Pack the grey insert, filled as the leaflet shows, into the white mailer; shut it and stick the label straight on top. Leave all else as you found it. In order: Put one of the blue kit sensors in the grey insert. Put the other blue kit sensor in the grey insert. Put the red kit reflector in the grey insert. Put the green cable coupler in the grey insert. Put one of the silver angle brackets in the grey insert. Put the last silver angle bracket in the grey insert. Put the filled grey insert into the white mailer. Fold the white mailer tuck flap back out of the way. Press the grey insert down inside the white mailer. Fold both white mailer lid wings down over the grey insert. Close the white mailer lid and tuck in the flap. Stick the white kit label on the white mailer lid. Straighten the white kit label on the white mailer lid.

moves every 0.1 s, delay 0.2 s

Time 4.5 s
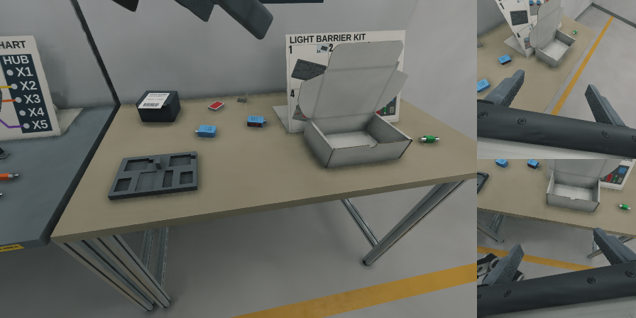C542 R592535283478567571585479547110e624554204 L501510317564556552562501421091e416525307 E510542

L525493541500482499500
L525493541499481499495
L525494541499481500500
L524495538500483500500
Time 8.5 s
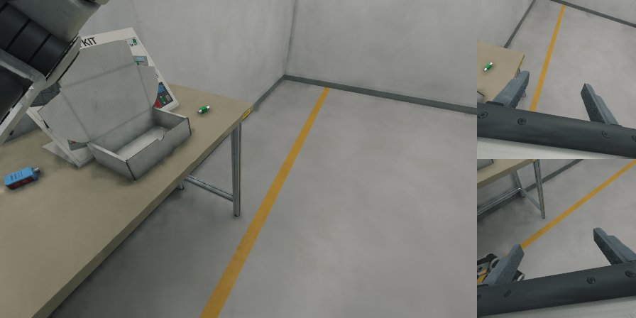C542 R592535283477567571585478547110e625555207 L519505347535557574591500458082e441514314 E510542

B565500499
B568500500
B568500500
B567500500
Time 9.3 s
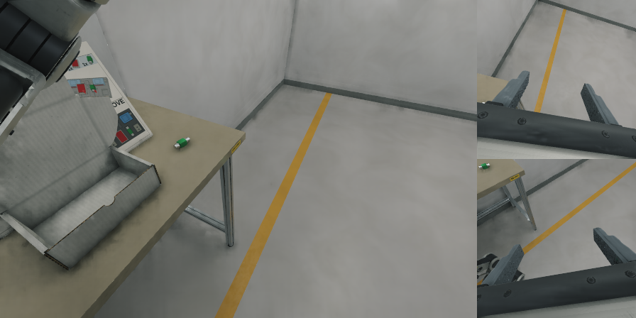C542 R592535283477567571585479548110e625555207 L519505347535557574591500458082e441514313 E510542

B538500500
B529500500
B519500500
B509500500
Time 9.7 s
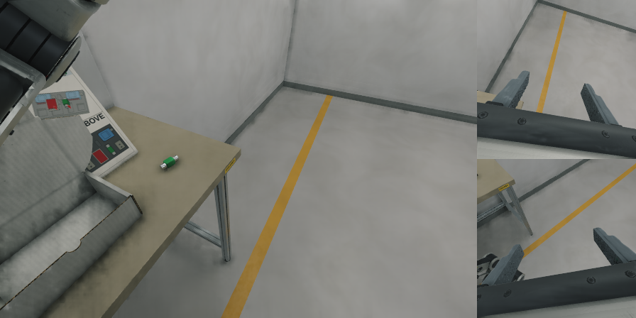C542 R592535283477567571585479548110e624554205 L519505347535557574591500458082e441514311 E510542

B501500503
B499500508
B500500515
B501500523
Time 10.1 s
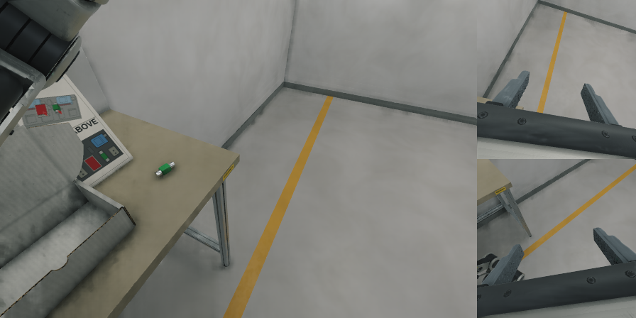C542 R592535283477567571585479548110e624555204 L519505347535557574591500458082e440514310 E510542

L499500501 B500500530
B500500537
R499500500 B500500543
B501500549
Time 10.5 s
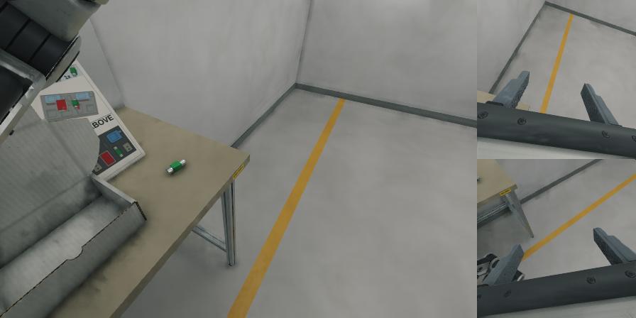C542 R592535283477567571585479548110e624555206 L519505347535557574591500458082e439514310 E510542

R500500501 B500500555
L499500500 B500500560
B500500565
B500500569
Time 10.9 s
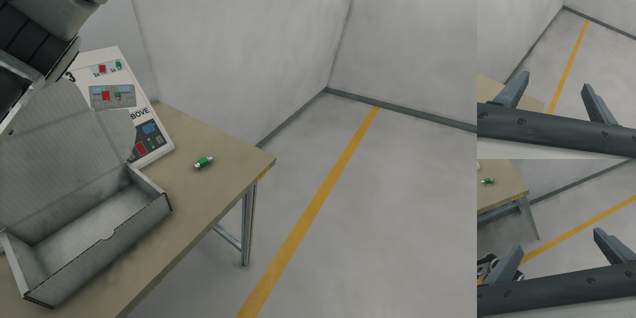C542 R592535283477567571585479548110e624554207 L519505347535557574591500458082e438514309 E510542

B500500574
R499500500 L499500500 B500500577
B500500580
B500500582
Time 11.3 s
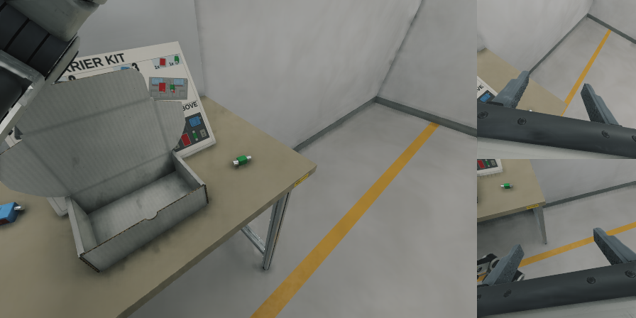C542 R592535283477567571585479548110e625554208 L519505347535557574591500458082e437514309 E510542

B500500583
L500500500500499500500 B500500584
B500500585
B500500585
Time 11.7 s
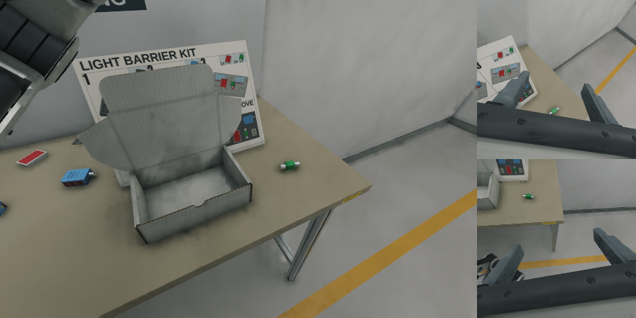C542 R592535283477567571585479548110e625554208 L519505347535557574591500458082e437514309 E510542

B500500584
B500500582
B500500580
B500500578
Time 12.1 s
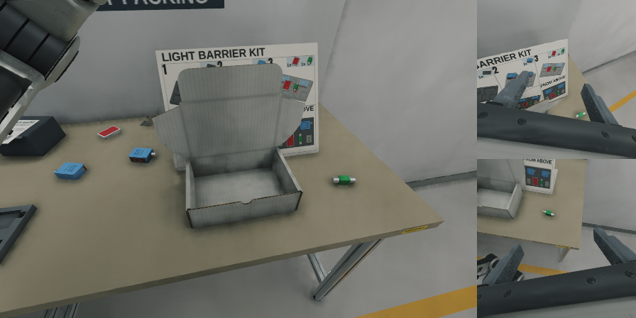C542 R592535283477567571585479548110e625554208 L519505347534557575591500459082e437514309 E510542

B500500575
B500500571
B500500567
B500500562
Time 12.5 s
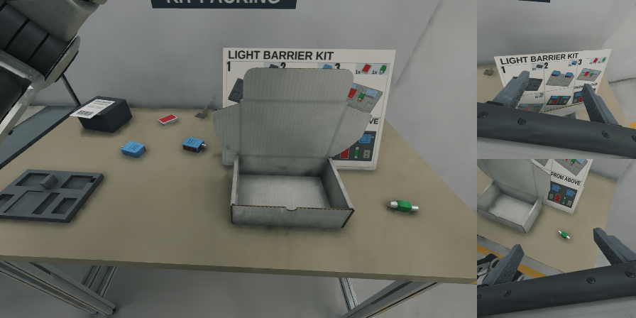C542 R592535283477567571585479548110e625554207 L519505347534557575591500459082e438514309 E510542

L501500500 B500500556
B500500551
B500500545
B500500539
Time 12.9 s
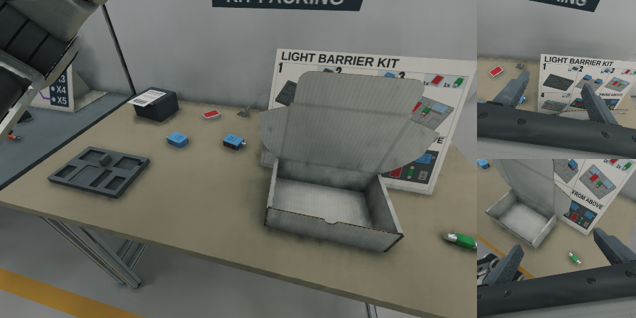C542 R592535283477567571585479548110e625554206 L519505347534557575591500459082e439514309 E510542

R501500499 B500500532
B500500525
L501500500 B500500518
L502500500500501500500 B500500511
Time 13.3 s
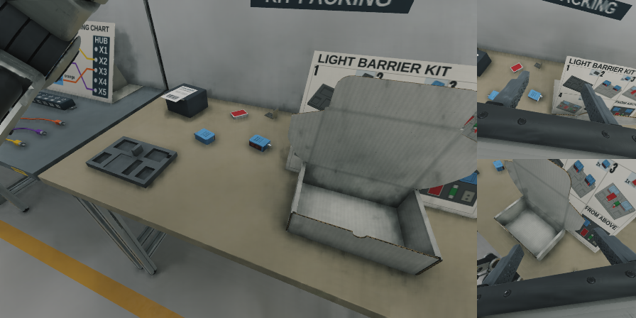C542 R592535283477567571585479548110e624554205 L519505347534557575591500459082e440514310 E510542

hold
hold
L500504501
L500522507500502500500
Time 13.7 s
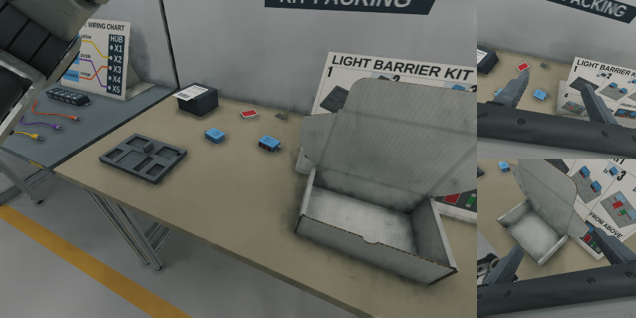C542 R592535283477567571585479547110e624554204 L519505347535557574591500458082e441514311 E510542

L501542513500504500500
L501552517500505500500
L501553517501506500500
L501552516501506499500
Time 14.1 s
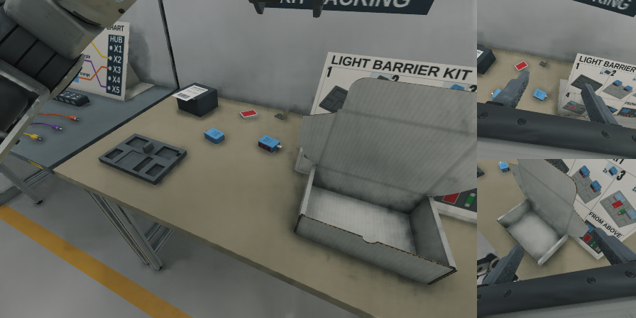C542 R592535283477567571585479548110e624555204 L520517351537557573589500454082e436524312 E510542

L501552516500505499500
L501552516500505500500
L501552516501505500500
L501552516501506500500
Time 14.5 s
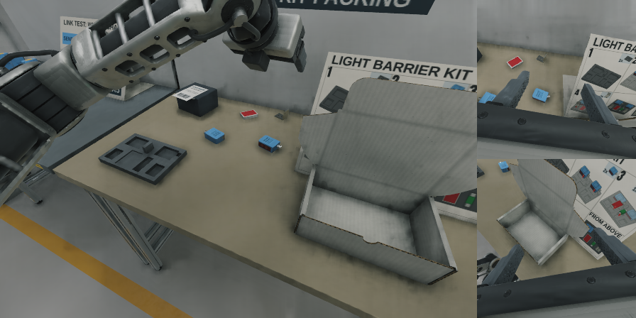C542 R592535283477567571585479548110e624555204 L520540358544556570585500447082e430539311 E510542

L501552516500506500500
L501552516500505500500
L501553516501505499500
L501552516501505499500e497521493
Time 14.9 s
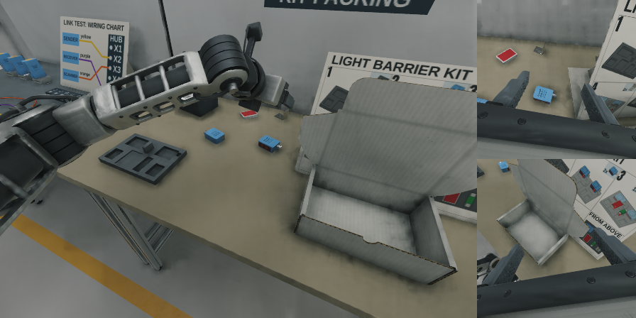C542 R592535283477567571585479547110e624555204 L521562365549556566580500440082e426551309 E510542

L500549515500505500500
L499530509500503500500
hold
L500499500
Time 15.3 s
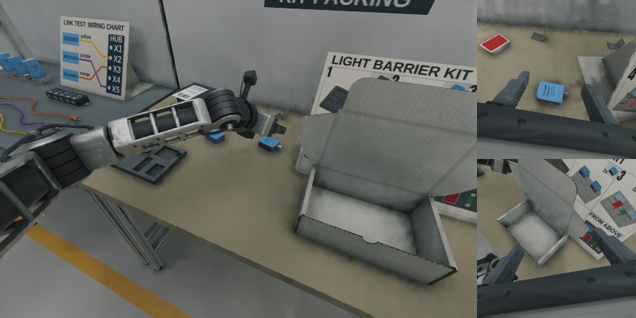C542 R592535283477567571585479547110e624555204 L521584371554556563576500435082e426559306 E510542

hold
L501502501
L503510503
L506519504
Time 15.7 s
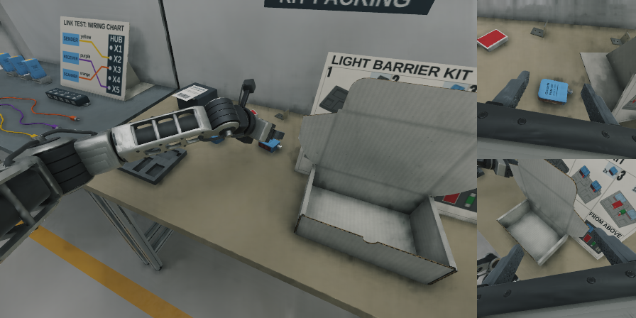C542 R592535283477567571585479548110e624555204 L521584371555555563576500434082e426559306 E510542

L507521504
L504519502
L501516501
L500513500
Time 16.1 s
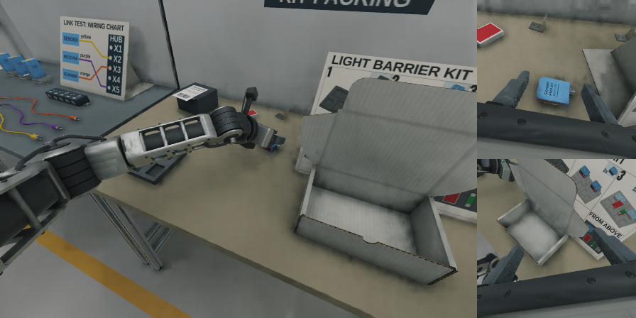C542 R592535283477567571585479547110e624555204 L523592373555555563576500434082e429563305 E510542

L500507500
L500502500
hold
L500500500500500500467
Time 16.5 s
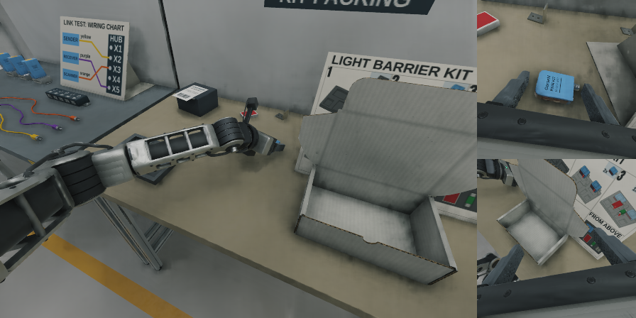C542 R592535283477567571585479547110e624555204 L523596373555555563576500434082e429564305 E510542

hold
hold
hold
hold
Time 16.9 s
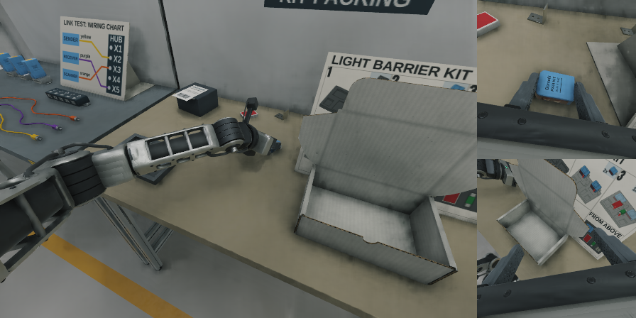C542 R592535283477567571585479547110e624555204 L523596373555555563575500434055e429564305 E510542

hold
L500486500500500500490
L499473500
L494465500e491480506
L486466500499499500500
L475465500
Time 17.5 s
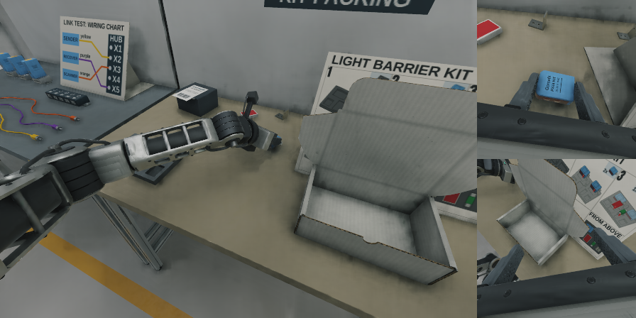C542 R592535283477567571585479547110e624555204 L523589373555555563576500434055e428560306 E510542

L468464500499498500500
L464463501499497500500
L464463500498497500500
L463464500498498500500
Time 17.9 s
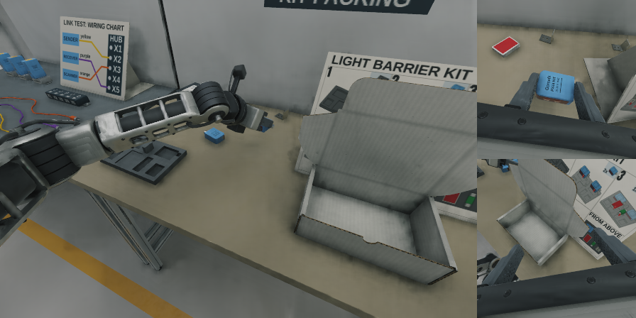C542 R592535283477567571585479548110e624555204 L511573373553556564577499437055e417552305 E510542

L462464501498498500500
L462464501499497500500
L463463500499497500500e477479489
L463464500498497500500
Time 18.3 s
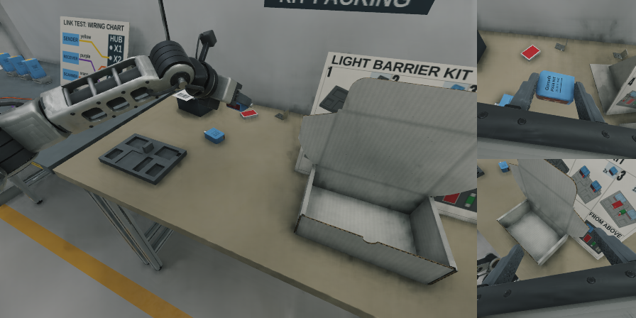C542 R592535283477567571585479548110e624555204 L495558373551558564580497439055e406544302 E510542

L462464500498497500500
L462464501499497500500
L462463501499497500500
L463464501498498499500
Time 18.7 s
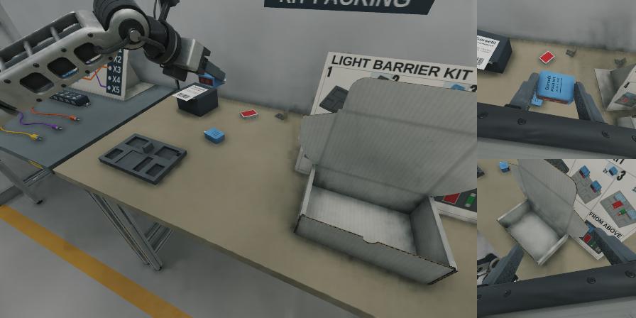C542 R592535283477567571585479548110e624555204 L479542373548559565582496443055e398536297 E510542

L463464500498498499500
L463464500499497500500
L465466500499497500500
L479479500
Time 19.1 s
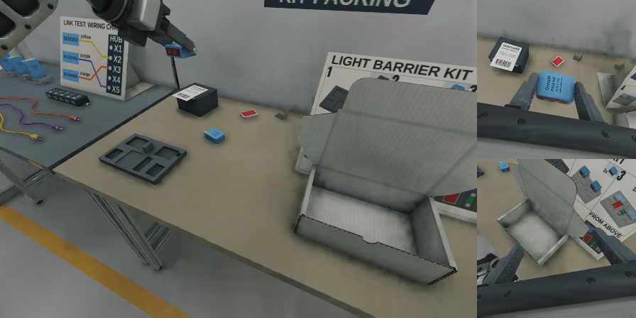C542 R592535283477567571585479548110e624555204 L463526373546560565584494446055e394531293 E510542

hold
L500500501
hold
hold
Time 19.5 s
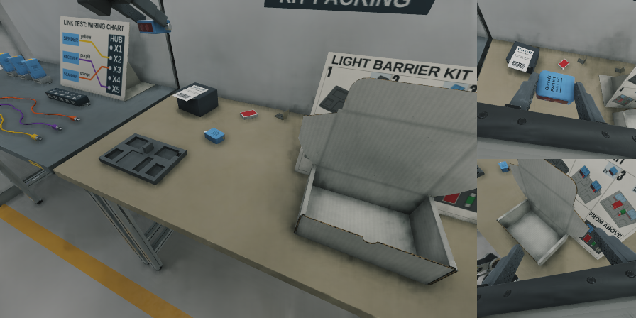C542 R592535283477567571585479547110e624555204 L455519373545561566585494448055e393528292 E510542

B500500495
B500500486
B500500476
L502500500 B500500466
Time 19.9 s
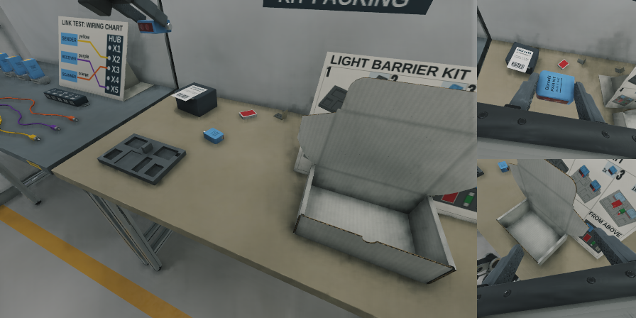C542 R592535283477567571585479547110e624555204 L455519373545561566585494448055e394528292 E510542

R501500499 B500500456
B500500447
B500500440
L501500500 B500500433
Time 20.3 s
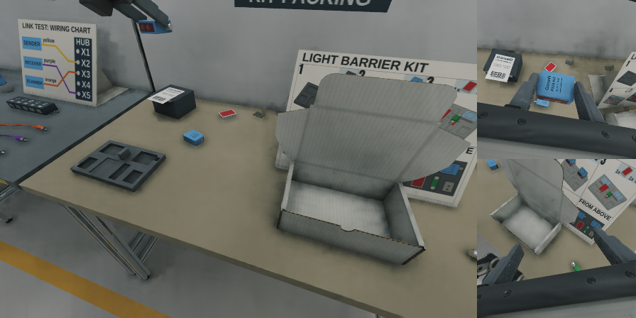C542 R592535283477567571585479547110e624555204 L456519373545561566585494448055e394528293 E510542

B500500428
B500500424
B500500421
R500500499 B500500419
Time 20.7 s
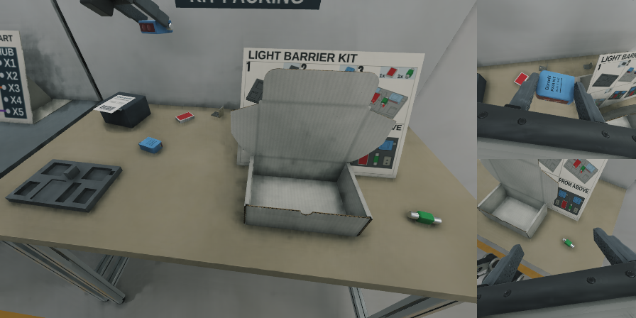C542 R592535283477567571585479547110e624555204 L456519373545561566585494448055e394528293 E510542

B500500419
B500500420
L500499500 B500500423
B500500427
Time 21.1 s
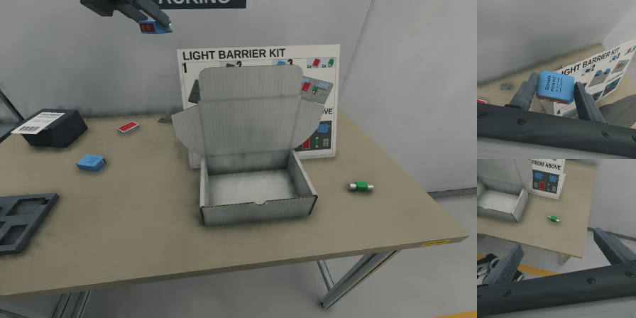C542 R592535283477567571585479547110e624555204 L456519373545561566585494448055e394528293 E510542

B500500432
B500500438
R500500501 B500500445
L499500500 B500500453
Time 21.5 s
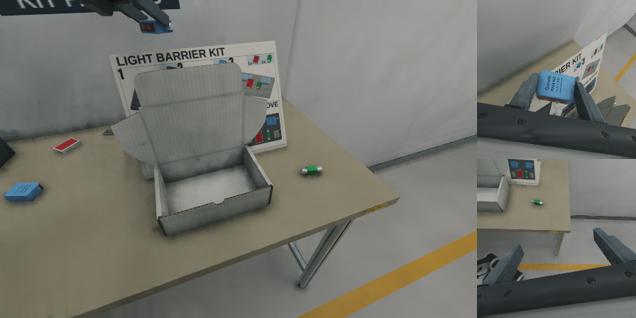C542 R592535283477567571585479547110e624555204 L456519373545561566585494448055e394528293 E510542

B500500462
R499500500 L499500499 B500500472
L499500499 B500500482
R499500501
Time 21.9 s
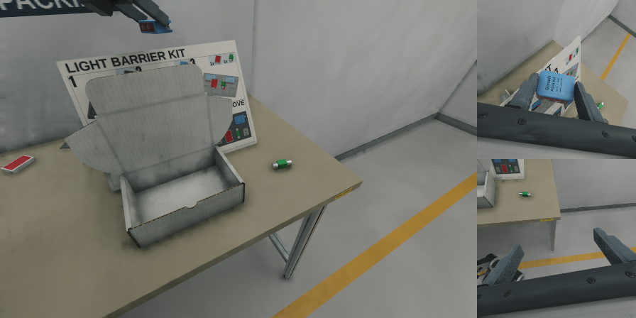C542 R592535283477567571585479547110e624555204 L456519373545561566585494448055e394528293 E510542

L498500500 B505500499
B511500500
B512500499
B507500501
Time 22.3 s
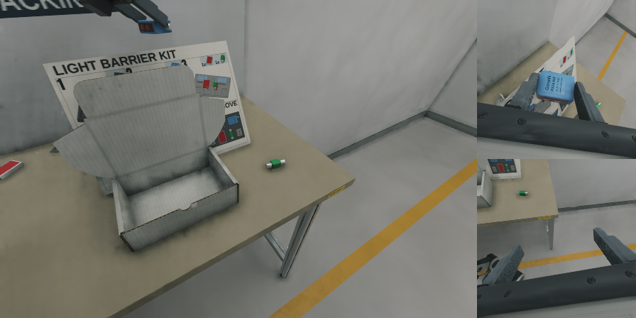C542 R592535283477567571585478547110e624555204 L455519373545560566585494448055e394529293 E510542

B501500507
B499500516
B499500526
B500500535
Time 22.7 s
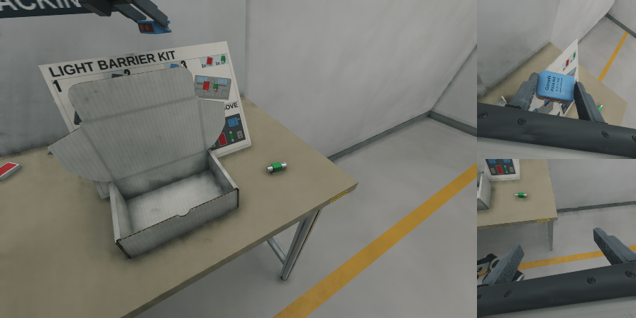C542 R592535283477567571585479548110e624555204 L455519373545561566585494448055e393529293 E510542

R499500501 L499500500 B500500545
B500500553
B500500560
L499500499 B500500567
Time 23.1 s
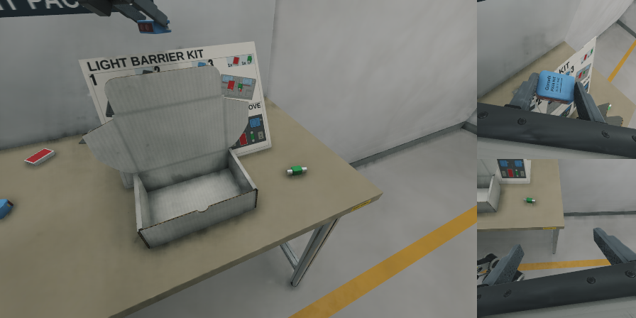C542 R592535283477567571585479548110e624554204 L455519373545561566585494448055e393529292 E510542

B500500572
B500500576
B500500579
R500500500 B500500581
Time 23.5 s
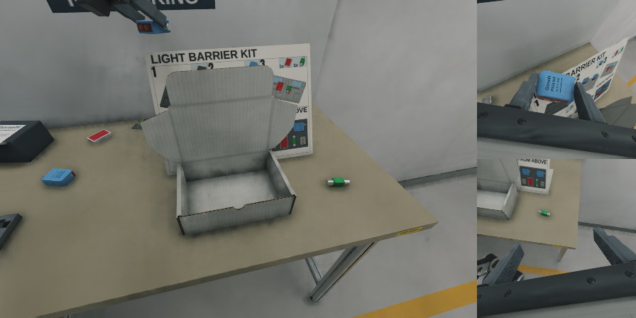C542 R592535283477567571585479548110e624554204 L455519373545561566585494448055e393529292 E510542

L499500500 B500500581
B500500580
B500500578
B500500575
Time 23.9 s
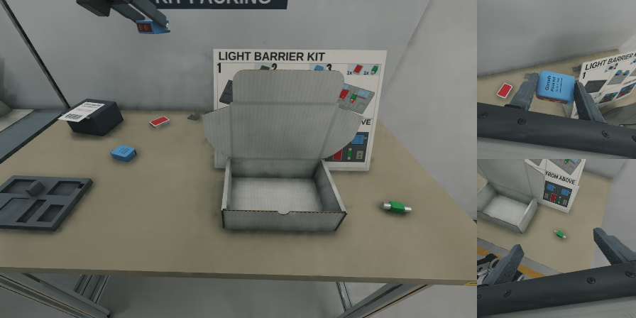C542 R592535283477567571585479548110e624554204 L455519373545561566585494448055e393529292 E510542

B500500570
L501500500 B500500564
B500500557
B500500549
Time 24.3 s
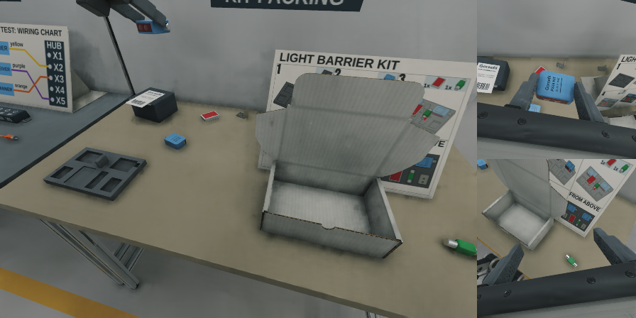C542 R592535283477567571585479548110e624554204 L455519373545561566585494448055e393529292 E510542

B500500540
L501499500 B500500531
R501500499 B500500522
L501500501 B500500512
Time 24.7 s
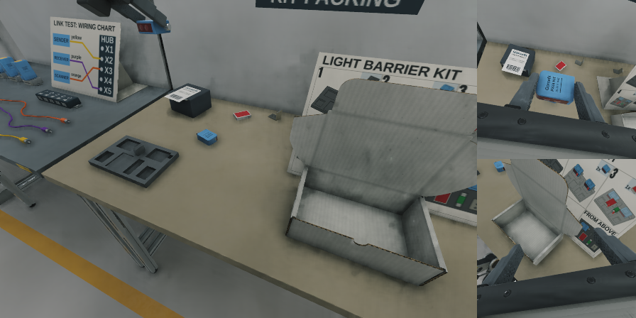C542 R592535283477567571585479548110e624554204 L455519373545561566585494448055e393529292 E510542

L502500501
hold
hold
hold
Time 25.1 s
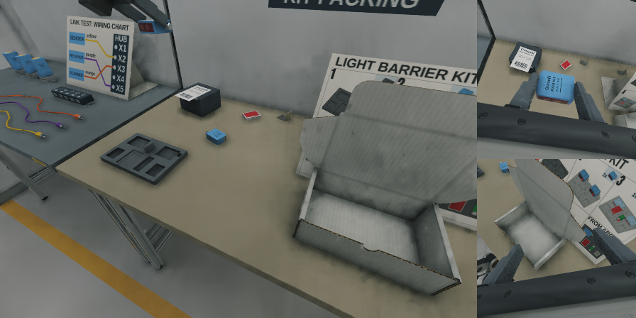C542 R592535283477567571585479548110e624555204 L456519373545561566585494448055e394529292 E510542

hold
L489518500500499500500
L477536500499498500500
L471544501
L473542501499499500500
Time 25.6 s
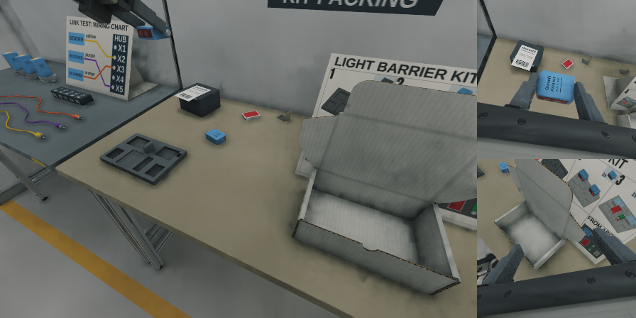C542 R592535283477567571585479548110e624555204 L451527373544561566586494449055e390532289 E510542

L474543500498498500500
L473543500
L472543500499498500500
L473542500499498500500
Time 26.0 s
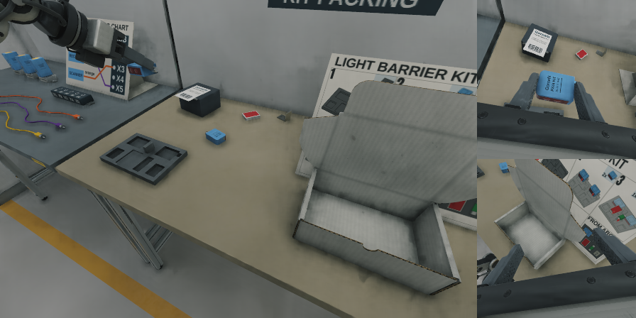C542 R592535283477567571585479548110e624555204 L439545373543562566587492451055e382537279 E510542

L473542500499498500500
L473542501499498500500
L476541500499498500500
L480538500499498500500
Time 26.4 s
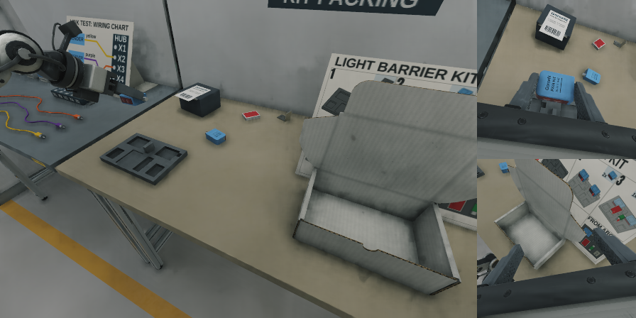C542 R592535283477567571585479548110e624555204 L428563374541563566588491454055e378540271 E510542

L487532500
L492528500
L497525500
L499522500
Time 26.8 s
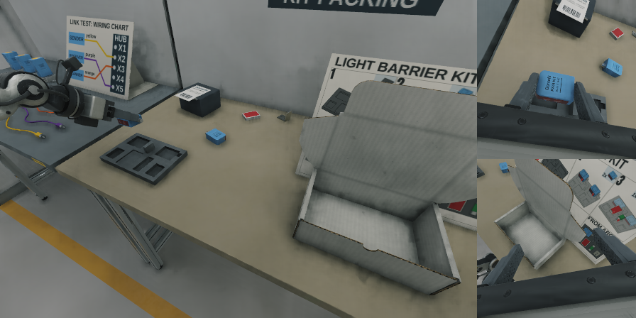C542 R592535283477567571585479548110e624555204 L421578374540564566589491455055e377541269 E510542

L500513500
L500504500
hold
hold
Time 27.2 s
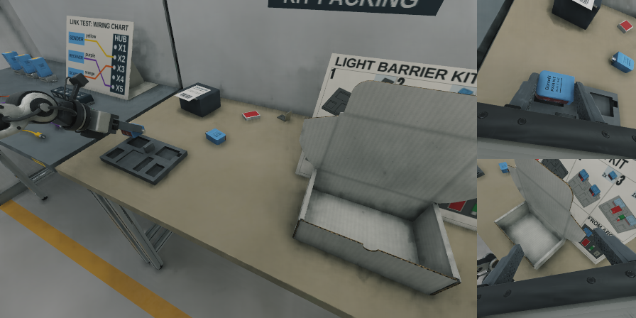C542 R592535283477567571585479547110e624555204 L421584374540564566589491455055e377543269 E510542

hold
L502510500499500500500
L504519500498500501500
L503516500
L500505500499499500500
hold
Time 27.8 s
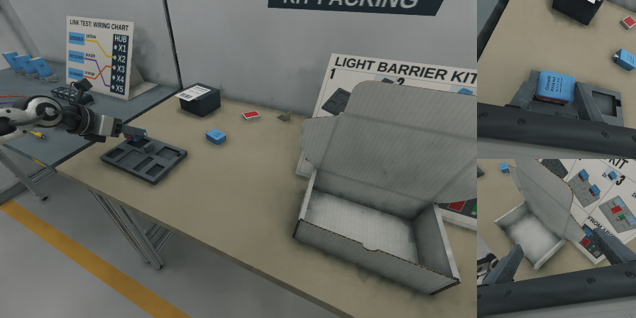C542 R592535283477567571585479548110e624555204 L422589374539565565589491455055e378544270 E510542

L500499500500500500500
hold
L500501500
L500504500
L500506500500501500500
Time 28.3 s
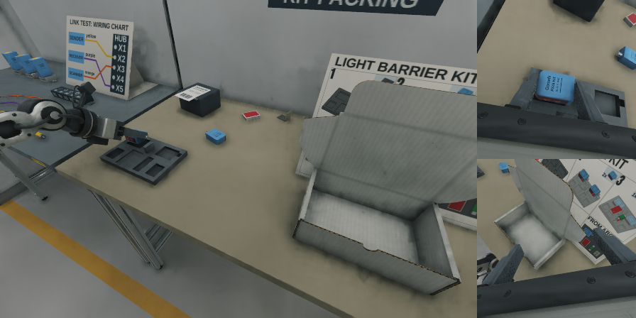C542 R592535283477567571585479547110e624555204 L422590374539565565589491456055e378544270 E510542

L500506501
L499503503
L499501504502500500500
L499502502508500502500
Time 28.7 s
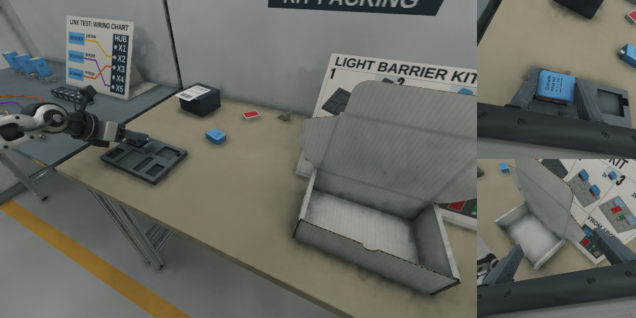C542 R592535283477567571585479547110e624555204 L422592374539565565589491455055e379545271 E510542

L499504499513499504500
L500506498510500503500
L501507499504500500510
L501505500501500500508
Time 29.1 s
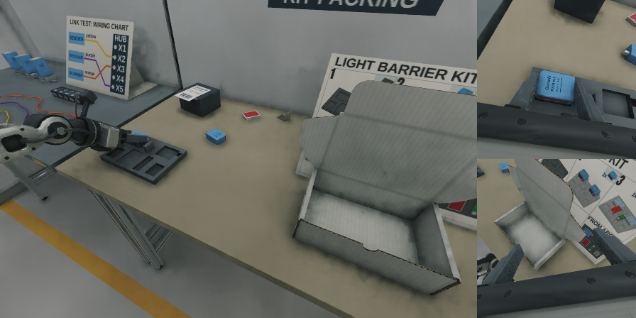C542 R592535283477567571585479547110e624555204 L422593374537558573589500455055e378545268 E510542

L500502499500500500500
hold
L500500500
hold
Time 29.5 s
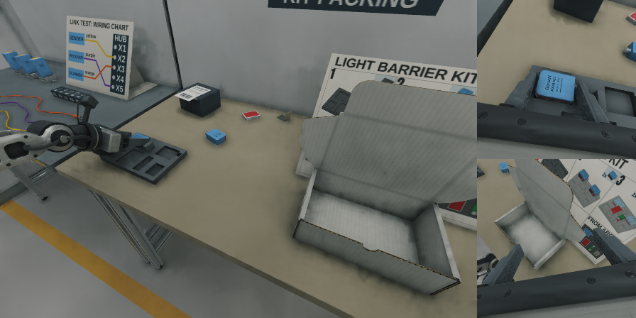C542 R592535283477567571585479547110e624555204 L422595374537557573589500455063e378546268 E510542

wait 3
L500483500
L502468500500501500503
L511468501500502500500
L523480503500503500500e504498510
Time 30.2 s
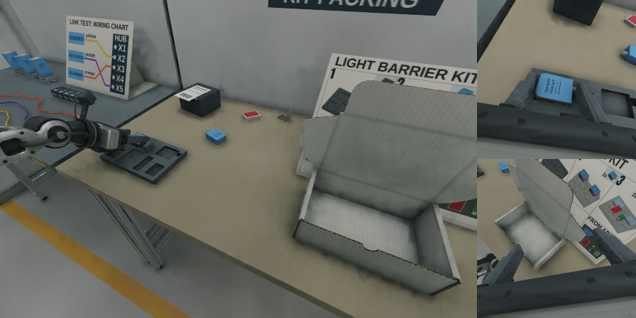C542 R592535283477567571585479547110e624555204 L422588374537557573589500455066e377544267 E510542

L536491505500505500500e508504516
L545498506500506500506e512509521
L549502506500506500500e515510524
L550502506500507500503e518511526
